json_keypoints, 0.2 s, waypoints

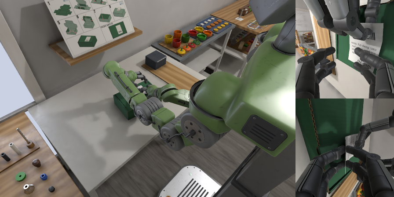R 541 -12 904, 75 -12 -65, 65 -10 76, 0, tips 18 -3 146, 18 8 146, -18 7 146, -18 -5 145. L 606 -35 925, -11 -68 -72, 10 71 -69, 40, tips 18 28 147, 18 -28 147, -18 -28 147, -18 28 147. Base. Camera -22 551 1703, 48 -50 -72, -70 -71 3
{"right": {"points": [451.3, 2.0, 982.7, 534.7, -11.2, 896.8, 547.6, -13.1, 912.0], "thumb": [18.4, -3.2, 146.0], "index": [18.4, 8.0, 146.0], "middle": [-18.4, 6.7, 145.6], "ring": [-18.4, -5.0, 145.1]}, "left": {"points": [618.3, 47.4, 1011.7, 608.6, -13.4, 904.5, 602.7, -56.0, 945.8], "thumb": [18.3, 27.5, 146.5], "index": [18.4, -28.2, 146.8], "middle": [-18.4, -27.9, 146.7], "ring": [-18.4, 27.8, 146.7]}, "base": [0.0, 0.0, 0.000]}

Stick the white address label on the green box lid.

{"right": {"points": [451.1, 1.9, 982.9, 534.5, -11.3, 897.1, 547.4, -13.2, 912.2], "thumb": [18.4, 6.6, 141.3], "index": [18.4, -8.9, 137.1], "middle": [-18.4, -7.4, 138.7], "ring": [-18.4, 5.6, 140.4]}, "left": {"points": [617.1, 46.0, 993.0, 607.9, -14.8, 885.7, 602.0, -57.6, 927.2], "thumb": [18.3, 27.7, 146.6], "index": [18.4, -27.7, 147.0], "middle": [-18.4, -28.3, 146.1], "ring": [-18.4, 28.4, 146.9]}, "base": [-0.1, 0.0, 0.000]}
